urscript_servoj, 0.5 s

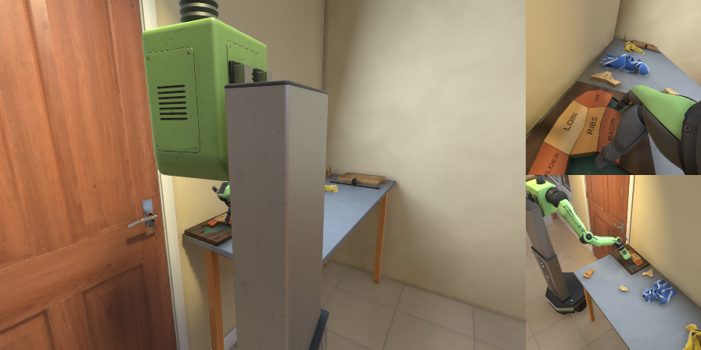R joints 0 41 61 -58 118, 379 -628 919, 33 -12 -94, -34 -94 0, 62, tips 15 -7 125, 15 97 125, 6 45 63, -10 44 55. Torso joints 927. Base. Camera -261 425 1420, 41 -88 -23, -91 -42 -2
servoj([0.0086, 0.7238, 1.0690, -1.0167, 2.0512])
rq_move(89)
set_thumb([0.015, -0.007, 0.125])
set_index([0.015, 0.097, 0.125])
set_middle([0.006, 0.045, 0.063])
set_ring([-0.010, 0.044, 0.055])
set_torso([0.927])
set_base([0.000, 0.000, 0.0000])

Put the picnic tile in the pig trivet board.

servoj([-0.0668, 0.7672, 1.2015, -1.0691, 2.1269])
rq_move(76)
set_thumb([0.015, -0.010, 0.124])
set_index([0.015, 0.103, 0.124])
set_middle([0.006, 0.045, 0.069])
set_ring([-0.010, 0.043, 0.060])
